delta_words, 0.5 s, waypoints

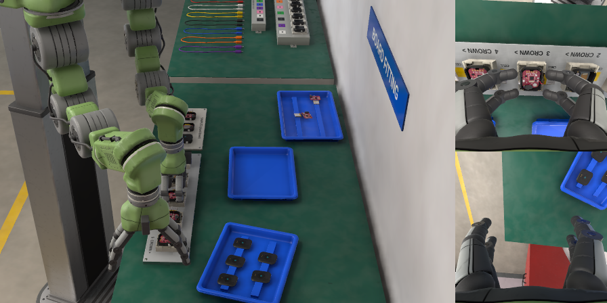R -161 895 963, 0 100 0, 99 0 13, 126, tips 18 -74 147, 18 74 147, -18 74 147, -18 -74 147. L -145 1049 1371, 0 100 0, 2 0 100, 40, tips 18 28 130, 18 -28 130, -18 -28 131, -18 28 131. Base. Camera 1883, 0 55 83, 100 0 0

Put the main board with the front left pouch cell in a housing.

Ri500500500m500500500r500500500 L right 28 up 28 away 32 tipaway 0 close 1t500500500i500501500m500500500r500500500 B500500500
